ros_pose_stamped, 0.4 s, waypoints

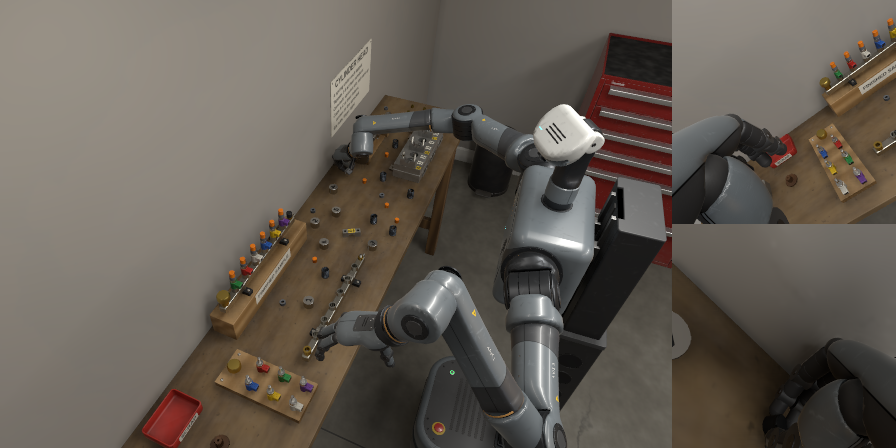R 704 -423 19, -11 -35 -93, 95 -31 0, 8, tips 17 34 123, 25 60 124, 6 57 124, -13 40 62. L 351 495 382, 0 0 -100, -100 0 0, 96, tips 17 13 122, 29 -106 123, 6 -107 125, -18 -107 121. Base. Camera 211 963 1194, 26 -66 -71, -93 -36 0
right_pose: {position: {x: 0.7045, y: -0.4234, z: 0.0195}, orientation: {x: 0.795, y: 0.576, z: -0.153, w: 0.112}}
right_gripper: {position: 0.0081}
right_thumb: {thumb_x: 0.0169, thumb_y: 0.0340, thumb_z: 0.1226}
right_index: {index_x: 0.0247, index_y: 0.0601, index_z: 0.1245}
right_middle: {middle_x: 0.0056, middle_y: 0.0571, middle_z: 0.1236}
right_ring: {ring_x: -0.0132, ring_y: 0.0403, ring_z: 0.0623}
left_pose: {position: {x: 0.3508, y: 0.4945, z: 0.3823}, orientation: {x: 0.707, y: -0.707, z: 0.000, w: 0.000}}
left_gripper: {position: 0.0960}
left_thumb: {thumb_x: 0.0168, thumb_y: 0.0126, thumb_z: 0.1220}
left_index: {index_x: 0.0291, index_y: -0.1060, index_z: 0.1235}
left_middle: {middle_x: 0.0056, middle_y: -0.1069, middle_z: 0.1246}
left_ring: {ring_x: -0.0180, ring_y: -0.1070, ring_z: 0.1210}
base: {forward: 0.0000, left: 0.0000, turn_left: 0.000}

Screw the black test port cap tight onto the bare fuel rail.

right_pose: {position: {x: 0.6935, y: -0.4088, z: 0.0629}, orientation: {x: 0.795, y: 0.576, z: -0.154, w: 0.111}}
right_gripper: {position: 0.0000}
right_thumb: {thumb_x: 0.0182, thumb_y: 0.0468, thumb_z: 0.1190}
right_index: {index_x: 0.0237, index_y: 0.0510, index_z: 0.1217}
right_middle: {middle_x: 0.0056, middle_y: 0.0514, middle_z: 0.1215}
right_ring: {ring_x: -0.0132, ring_y: 0.0408, ring_z: 0.0579}
left_pose: {position: {x: 0.3513, y: 0.4942, z: 0.3823}, orientation: {x: 0.707, y: -0.707, z: 0.000, w: 0.000}}
